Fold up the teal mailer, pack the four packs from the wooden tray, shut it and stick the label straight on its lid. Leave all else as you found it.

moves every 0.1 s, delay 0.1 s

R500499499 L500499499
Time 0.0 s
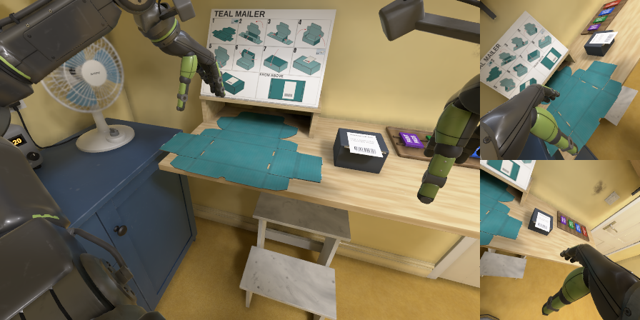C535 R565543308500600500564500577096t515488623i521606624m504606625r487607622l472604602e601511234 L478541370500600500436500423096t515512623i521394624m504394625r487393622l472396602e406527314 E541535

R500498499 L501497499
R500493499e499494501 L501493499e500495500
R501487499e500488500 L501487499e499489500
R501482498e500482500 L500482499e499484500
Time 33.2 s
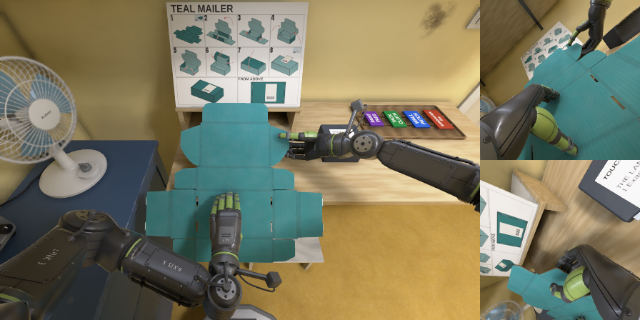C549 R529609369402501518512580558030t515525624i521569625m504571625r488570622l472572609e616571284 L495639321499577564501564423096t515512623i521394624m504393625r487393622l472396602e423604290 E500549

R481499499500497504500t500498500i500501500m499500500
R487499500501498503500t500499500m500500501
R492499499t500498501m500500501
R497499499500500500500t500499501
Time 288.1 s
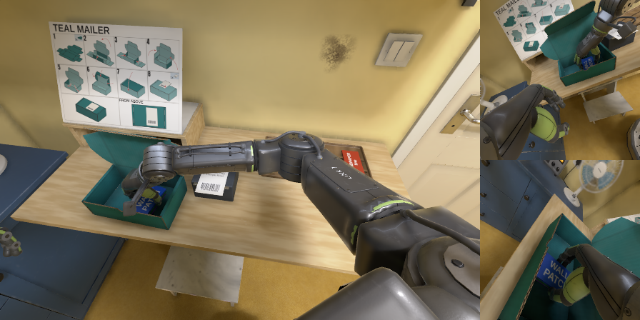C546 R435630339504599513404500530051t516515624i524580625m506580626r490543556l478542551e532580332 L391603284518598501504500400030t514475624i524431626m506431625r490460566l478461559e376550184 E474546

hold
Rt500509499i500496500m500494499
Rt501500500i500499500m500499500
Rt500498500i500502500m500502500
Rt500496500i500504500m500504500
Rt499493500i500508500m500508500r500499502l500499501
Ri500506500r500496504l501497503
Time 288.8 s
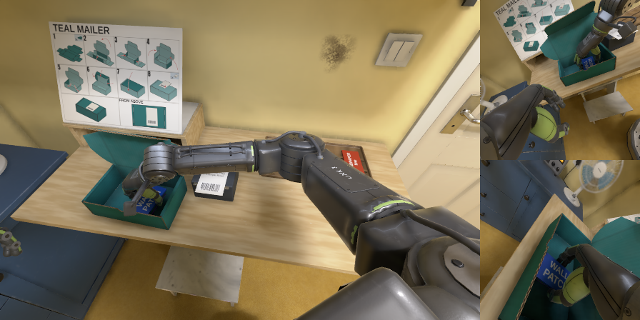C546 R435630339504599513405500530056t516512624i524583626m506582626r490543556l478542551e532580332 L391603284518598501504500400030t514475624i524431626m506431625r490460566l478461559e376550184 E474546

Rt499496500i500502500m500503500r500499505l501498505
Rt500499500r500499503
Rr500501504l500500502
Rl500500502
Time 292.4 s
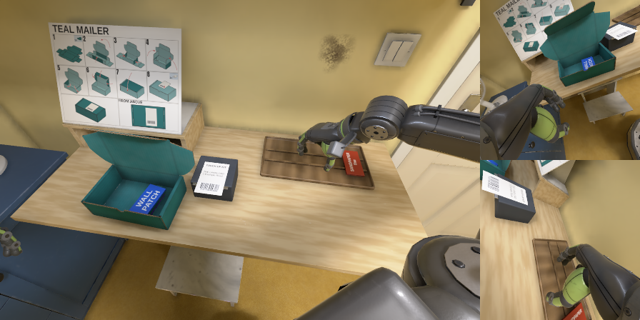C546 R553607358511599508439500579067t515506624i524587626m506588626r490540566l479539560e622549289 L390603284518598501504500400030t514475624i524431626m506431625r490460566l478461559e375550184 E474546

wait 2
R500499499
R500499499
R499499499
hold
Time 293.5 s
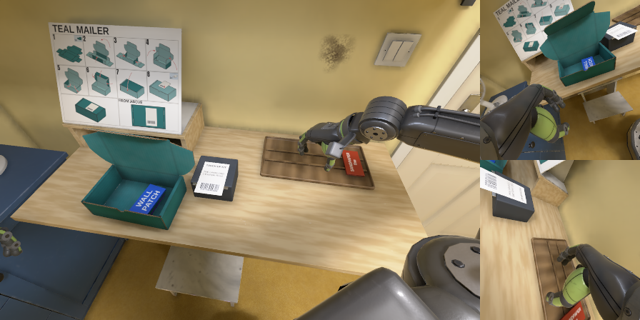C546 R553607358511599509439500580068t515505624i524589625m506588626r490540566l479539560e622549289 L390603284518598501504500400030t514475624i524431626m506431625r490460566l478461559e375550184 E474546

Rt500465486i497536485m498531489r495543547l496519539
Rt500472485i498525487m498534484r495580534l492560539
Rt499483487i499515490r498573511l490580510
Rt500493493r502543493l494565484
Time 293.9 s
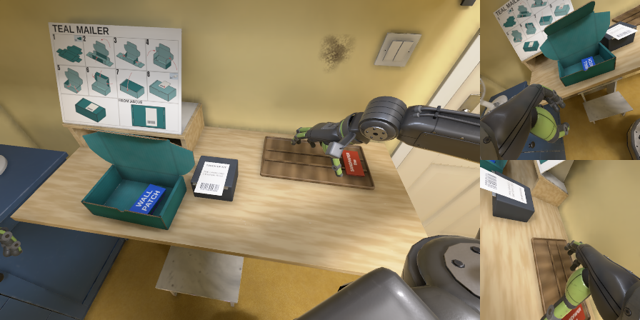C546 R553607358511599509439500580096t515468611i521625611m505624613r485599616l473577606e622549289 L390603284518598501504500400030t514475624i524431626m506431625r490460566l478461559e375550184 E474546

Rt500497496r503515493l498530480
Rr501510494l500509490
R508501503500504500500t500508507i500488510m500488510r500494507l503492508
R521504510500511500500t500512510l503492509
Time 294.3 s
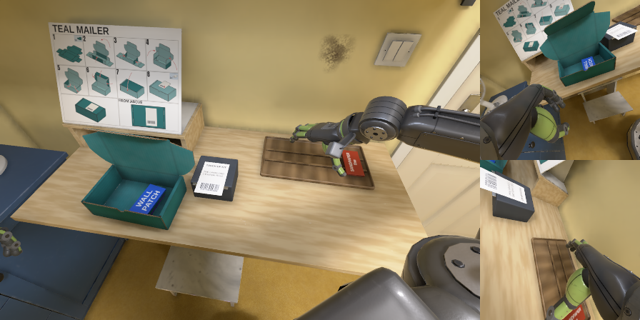C546 R553607358511599509440500580096t515464606i521629608m504630609r488628606l469623585e622549289 L390603284518598501504500400030t514475624i524431626m506431625r490460566l478461559e375550184 E474546

R531506514499516500500i500491507m500489508
R534507516500518500500t500506505i500498501m500499500l501497503
R534507516500518500500t500498498i500497501m500500499
R533507516500518500500t500495497i500498502m500499501l500499501
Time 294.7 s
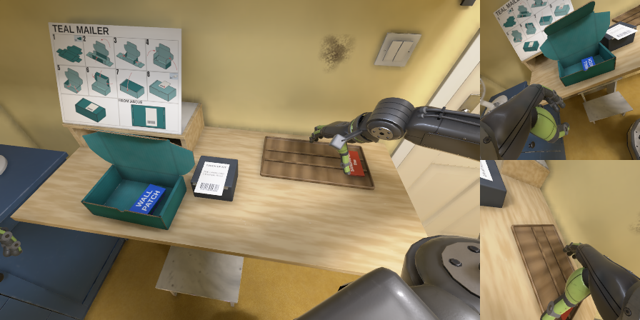C546 R566610365513599505461500592096t515476617i521618616m504619618r487618615l472615594e622548287 L390603284518598501504500400030t514475624i524431626m506431625r490460566l478461559e375550184 E474546

R533508516500518500500t500498498i500498501
R533509516501517499500
R533510516501517499500t500502501
R533511516500518500500t500503502
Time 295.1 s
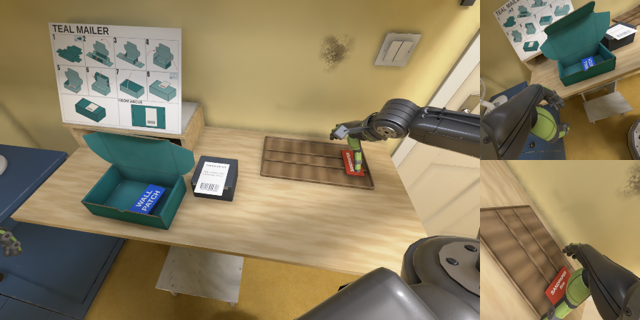C546 R581614372514599502487500599096t515473615i521616618m504617619r487618615l472614595e622548287 L390603284518598501504500400030t514475624i524431626m506431625r490460566l478461559e375550184 E474546

R533515515500517500500t500503502m500499500
R531521515500516499500t500506503i500497502m500497501
R523519511500512499500t500501501i500501500m499500500
R510509504501506500500i500501500
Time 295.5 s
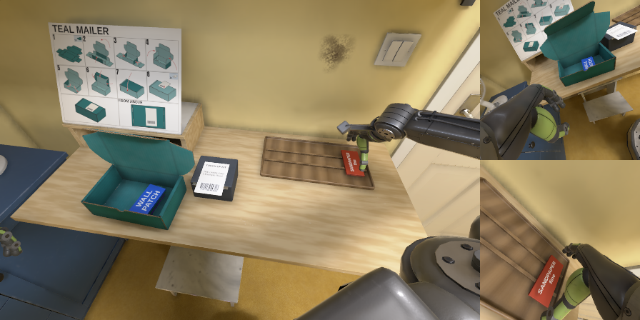C546 R595622379514599497513501599096t515478617i521615619m504615620r487618615l472614595e621550291 L390603284518598501504500400030t514475624i524431626m506431625r490460566l478461559e375550184 E474546

R502500500
Rm500501500
hold
hold
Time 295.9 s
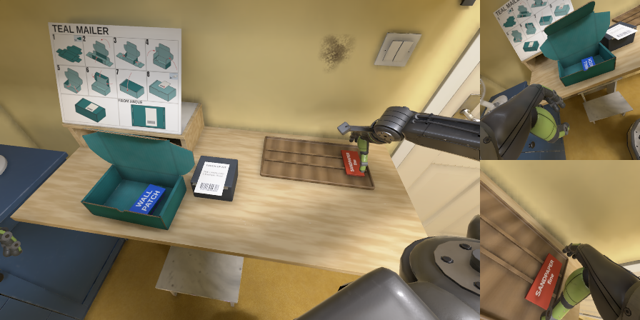C546 R596623380514599498516500599096t515477617i521616618m504617619r487618615l472614595e620550292 L390603284518598501504500400030t514475624i524431626m506431625r490460566l478461559e375550184 E474546

R499508499
R498517499
R498519500
R499516500
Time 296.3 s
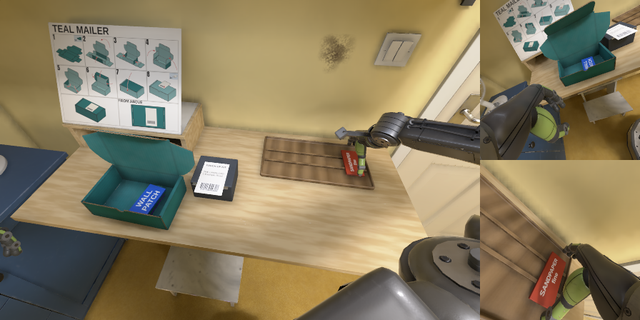C546 R596628379514599498515500599096t515477617i521616618m504617619r487618615l472614595e620551294 L390603284518598501504500400030t514475624i524431626m506431625r490460566l478461559e375550184 E474546

R500511499
R499507499
hold
R500500499
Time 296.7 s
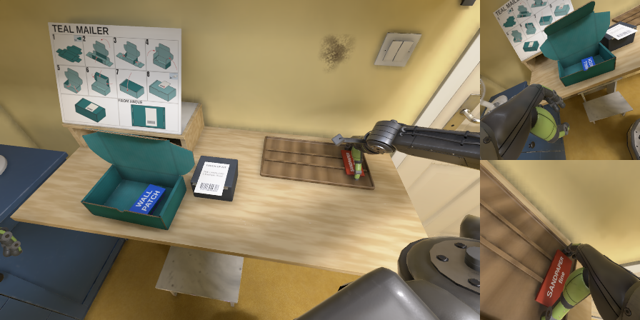C546 R595633380514599498515500599096t515477617i521616618m504617619r487618615l472614595e619552295 L390603284518598501504500400030t514475624i524431626m506431625r490460566l478461559e375550184 E474546

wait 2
R500499499t500505503i500494504m500493504r500493504l500494504
R500500499t500512506i500488507m500487506r500487506l500489508
Ri500487507m500487505r500488505l500490507
Rt500505503i500496502m500501500r500494503l500495504
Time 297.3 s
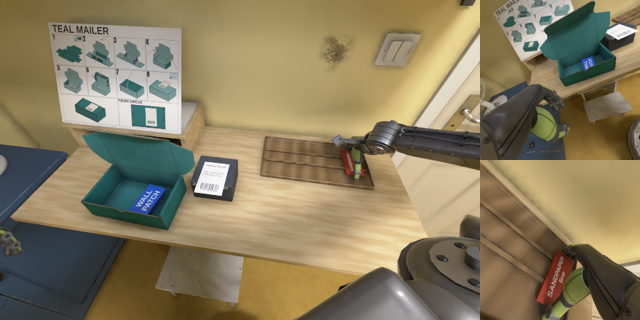C546 R596633380514599498515500599096t515481620i521612621m504611623r487611619l472609599e619553296 L390603284518598501504500400030t514475624i524431626m506431625r490460566l478461559e375550184 E474546

Rt500510503i500495502m500502499r500502499
Rt500518505i500493502m500501499r500498501
Rt500522505i500490503m500496500r501500500
hold
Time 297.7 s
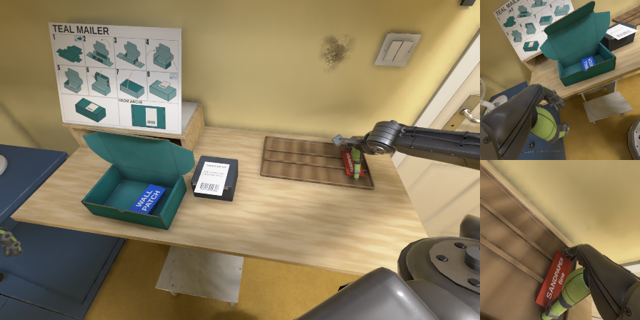C546 R596633380514599499515499599096t515482620i521611622m504610623r487609620l472602604e619553296 L390603284518598501504500400030t514475624i524431626m506431625r490460566l478461559e375550184 E474546

Rt500519504i500489503
Rr500498501
R498499499
R490482495499497500500
R480464490499493500500
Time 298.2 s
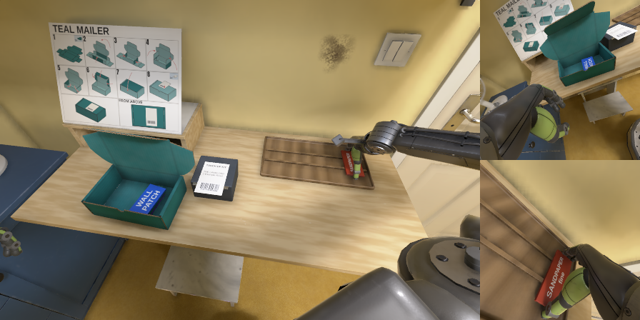C546 R595633380514599499515499599096t515484621i521611622m504610623r488610621l472602604e619552296 L390603284518598501504500400030t514475624i524431626m506431625r490460566l478461559e375550184 E474546

R469462484500488499500t500515503i500491503m500495502r500497501l500499500
R460469479500485500500t500494500i500504499m500495502r500495500
R458478478500485500500
R472488486500490500500
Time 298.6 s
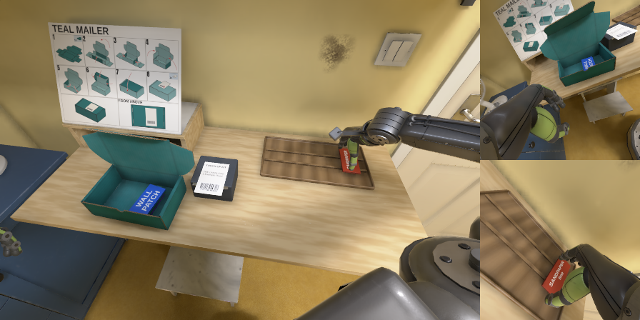C546 R583619373514599501499500600085t515501625i521597627m504604625r488605622l473599605e621549290 L390603284518598501504500400030t514475624i524431626m506431625r490460566l478461559e375550184 E474546

Rt500497499
Rt500499500l499504498
R500499500500500500500
R500499499
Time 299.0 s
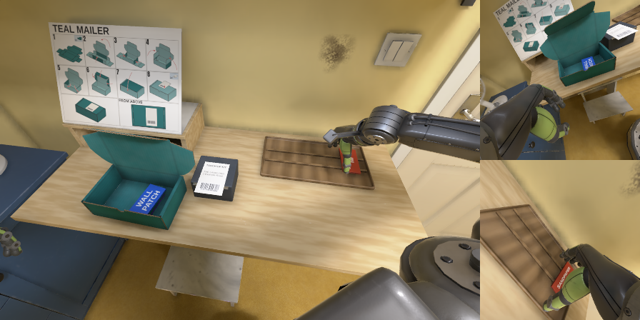C546 R576616370514599502490500600095t515492624i521602625m504602625r488603621l473598606e621548290 L390603284518598501504500400030t514475624i524431626m506431625r490460566l478461559e375550184 E474546

Rt500499500i501501500m501501500r500487501l500499501
Rt500497499i502503499m502503500r500460492l502474505
Rt500496499i503503499m502504500r502441464l506446491
Ri502503499r502455447l507444463
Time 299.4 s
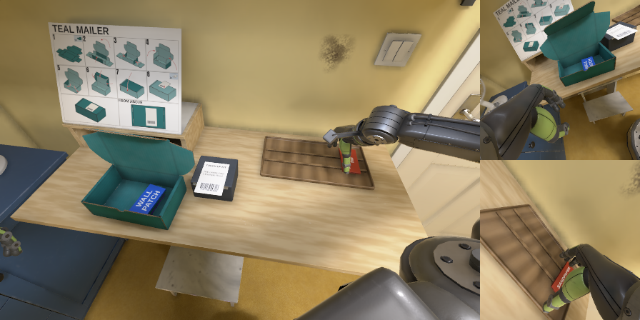C546 R576616370515599502490499600096t515491624i522603625m505603625r488585621l473592608e621548290 L390603284518598501504500400030t514475624i524431626m506431625r490460566l478461559e375550184 E474546

Ri501503499m501502500r502480457l503469452
Rr501498480l501494466
hold
Rt500505501i500497501m500498500r500500498l501501496
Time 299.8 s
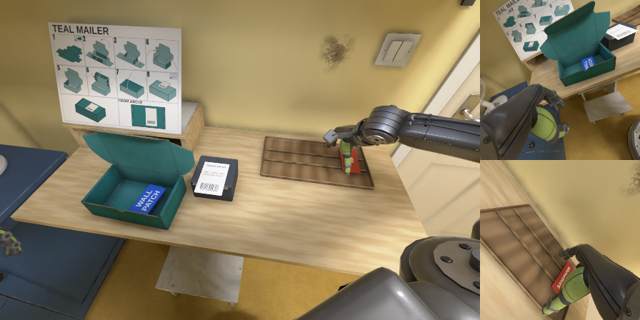C546 R576616370515599502490499600096t515488623i524605625m506606625r490540568l478538563e621548290 L390603284518598501504500400030t514475624i524431626m506431625r490460566l478461559e375550184 E474546

R503499501500494500500t500516502i500488501m500488500
R507498503500487500500t500515501i500488501r500500499l500500499
R509498503500483500500t500512500i500490499m500489500
R510499503500481500500t500502499i500498499
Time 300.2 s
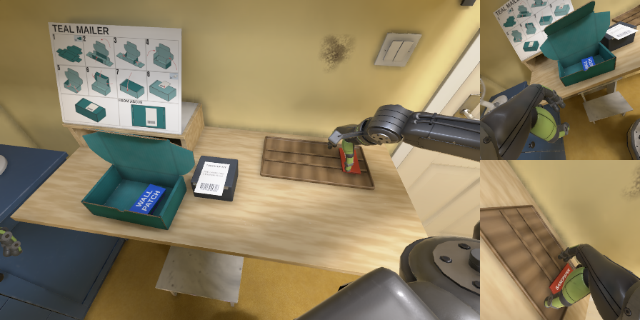C546 R577616370514599503481500598079t515501625i524594626m506596626r490540566l479539560e622547288 L390603284518598501504500400030t514475624i524431626m506431625r490460566l478461559e375550184 E474546

R510499504500481500500t500502500i500497500m500495500
R510499505500482500500i500497500m500495500
R510500505500482500500t500507500m500499500r500500499
R510500504501481500500t500501500i500499500m500499500r500501500
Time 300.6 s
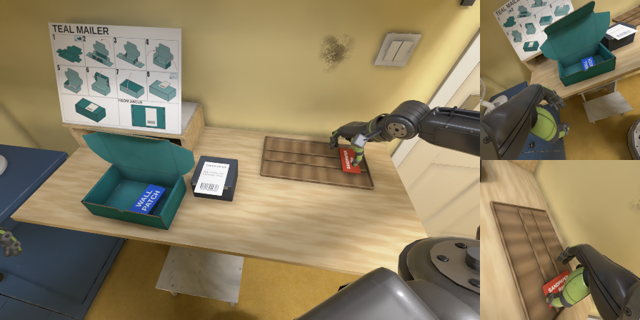C546 R581616373513599506454500589069t515505624i524589626m506589626r490540566l479539559e622545286 L390603284518598501504500400030t514475624i524431626m506431625r490460566l478461559e375550184 E474546

R510500504501481500500i500499500m500499500r500501500
R510499504500482500500r500500501
R510500504500482500500
R510501504500481500500
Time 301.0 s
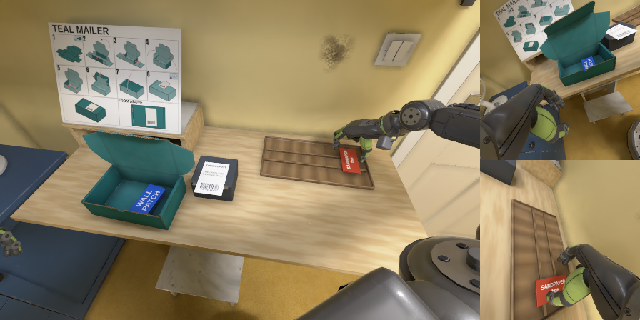C546 R586616375511599510431500572066t515507624i523587625m506588626r490541566l479539559e622546287 L390603284518598501504500400030t514475624i524431626m506431625r490460566l478461559e375550184 E474546

R509501504500481500500
R509501505500481500500
R509503504500481500500
R509504504500481500500
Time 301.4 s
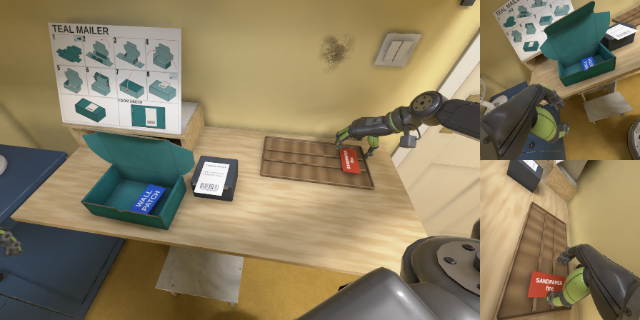C546 R590617377507599512413500550066t515506624i523587625m506588626r490540567l479539559e621550291 L390603284518598501504500400030t514475624i524431626m506431625r490460566l478461559e375550184 E474546

R510508504500481499500
R510514504500482499500
R506512503500488500500
R502504501
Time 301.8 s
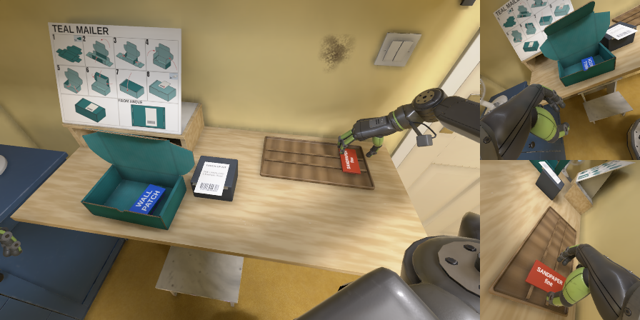C546 R594621379503599514403500523066t515506624i523587625m506588626r490540567l479539559e616554299 L390603284518598501504500400030t514475624i524431626m506431625r490460566l478461559e375550184 E474546

R501499499500499499500
hold
hold
R498506498
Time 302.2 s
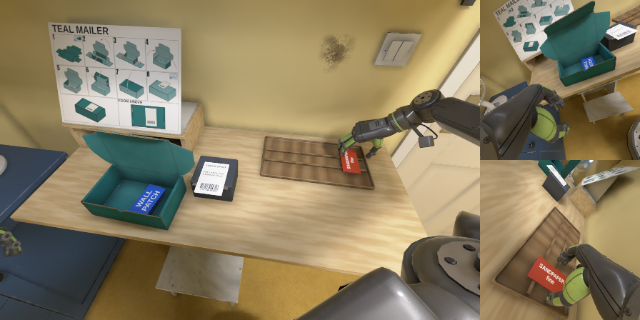C546 R595622380503599514402500519066t515506624i523587625m506588626r490540567l479539559e615555301 L390603284518598501504500400030t514475624i524431626m506431625r490460566l478461559e375550184 E474546

R497515498
R497519498500499500500
R498517498
R499513499
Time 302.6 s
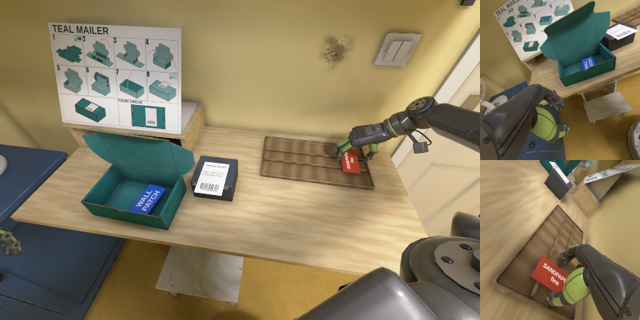C546 R594628379503599513402500518066t515506624i523587625m506588626r490540567l479539559e615556302 L390603284518598501504500400030t514475624i524431626m506431625r490460566l478461559e375550184 E474546

R500509499
R500504499
hold
hold
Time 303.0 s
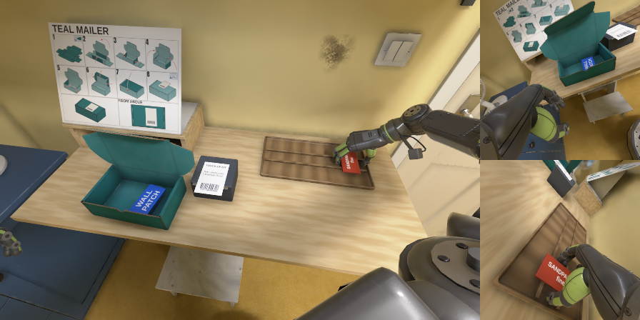C546 R593632380502599514402500518066t515506624i523587625m506588626r490540567l479539559e614558303 L390603284518598501504500400030t514475624i524431626m506431625r490460566l478461559e375550184 E474546

Rt500502500i500497500m500498500
Rt500512500i500488500m500488500
Rm500488500
Rt500511500i500488500m500488500
R502501498t499500500i500501500m500498499r500500499
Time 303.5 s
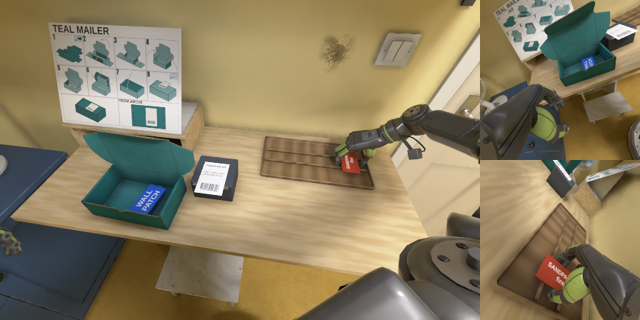C546 R593632380502599514402499518054t515513625i523583626m506580626r490540567l479539559e614558304 L390603284518598501504500400030t514475624i524431626m506431625r490460566l478461559e375550184 E474546

Rt500507499i500499500m500495498r500500498l500500499
Rt500514498i500496499m500493497r500500497l501500497
Rt501518497i500492499m500491497r500500497
Rt500516498m500490498r500500497l501501497
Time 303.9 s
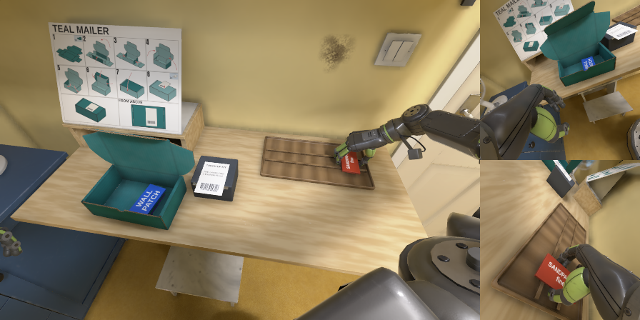C546 R593632380502599514402499518053t516514624i523583625m506580625r490540565l479539558e614558303 L390603284518598501504500400030t514475624i524431626m506431625r490460566l478461559e375550184 E474546

Rt500516498i500490500m500487498r500500497
Rr500500497l500500498
Rr500500497l500500498
hold
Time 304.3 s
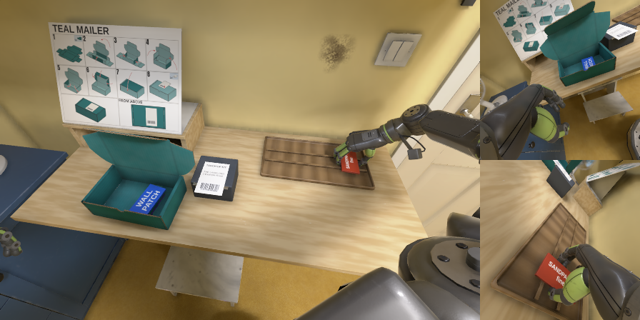C546 R593632380502599514402499518051t516515624i524581625m506580626r490540561l479540555e614558303 L390603284518598501504500400030t514475624i524431626m506431625r490460566l478461559e375550184 E474546

Rt500517497i499492499r500501497l500501498
hold
hold
R492481494i500492499r499501499l500501498
R479463489
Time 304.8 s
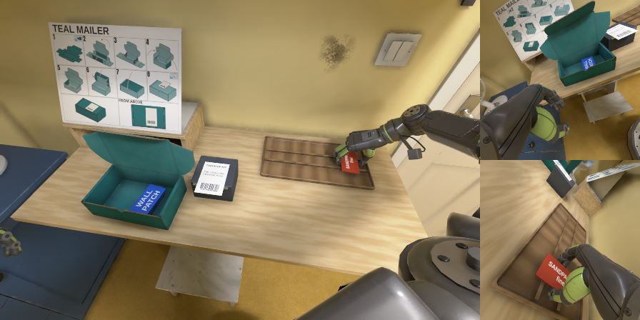C546 R593631379502599513402500518051t516514624i523581625m506580626r491541557l479541552e614558303 L390603284518598501504500400030t514475624i524431626m506431625r490460566l478461559e375550184 E474546

R467461484
R459470478r500501499
R454477476
R452482476
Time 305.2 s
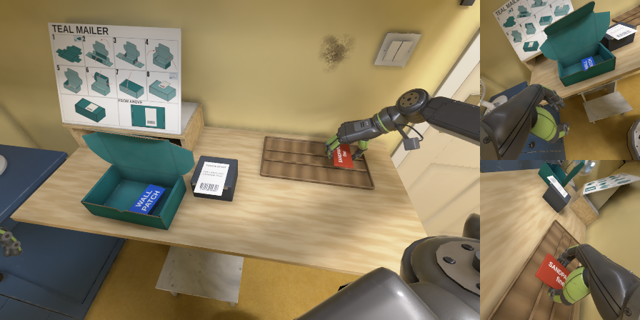C546 R577617372503599514402501518051t515514624i524580625m507579626r490542556l478542551e619552295 L390603284518598501504500400030t514475624i524431626m506431625r490460566l478461559e375550184 E474546

R451486475
R452489475
R452490474
R451491474
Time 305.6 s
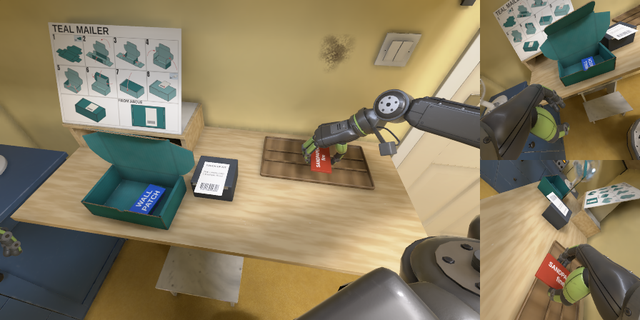C546 R556612361504599514402501518051t515514624i524580625m507579626r490542556l478542551e620550292 L390603284518598501504500400030t514475624i524431626m506431625r490460566l478461559e375550184 E474546

R450491475
R451492476
R450493475
R451493475500501501500
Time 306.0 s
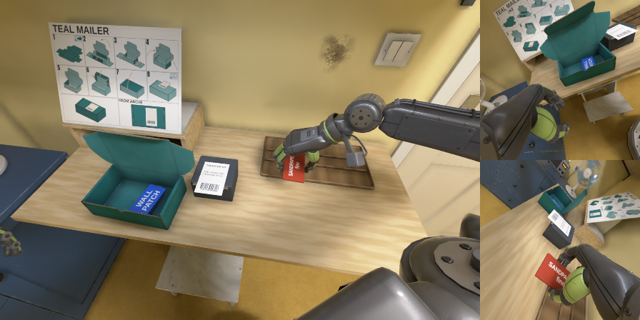C546 R534608350504599514402501518051t515514624i524580625m507579626r490542556l478542551e618552297 L390603284518598501504500400030t514475624i524431626m506431625r490460566l478461559e375550184 E474546

R451493476e482511529
R450494476499500501500e477510533
R450495478
R450497478
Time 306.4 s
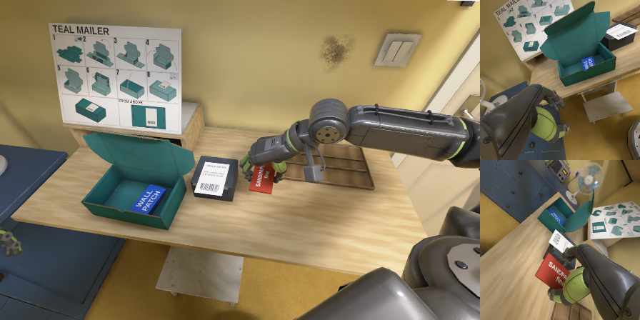C546 R512606339503599514402500519051t515514624i524580625m507579626r490542556l478542551e610557309 L390603284518598501504500400030t514475624i524431626m506431625r490460566l478461559e375550184 E474546

R449497480
R448498482
R448500487
R447501491
